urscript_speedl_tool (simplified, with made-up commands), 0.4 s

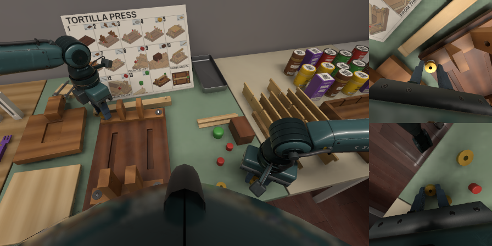R 194 487 191, 1 100 0, -91 0 41, 26. L -263 435 397, 0 100 -1, 80 0 -60, 33. Base. Head 0 51. Camera 504, 0 78 63, 100 0 0

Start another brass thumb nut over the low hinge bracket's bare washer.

right: speedl(in_tool([-0.050, 0.021, -0.096, 0.00, 0.00, 0.00]), a=5)
right: rq_move(255)
left: speedl(in_tool([-0.001, 0.003, -0.107, 0.00, 0.00, 0.00]), a=5)
left: rq_move(179)
set_base([0.000, 0.000, 0.000])
set_head([0.00, 0.00])
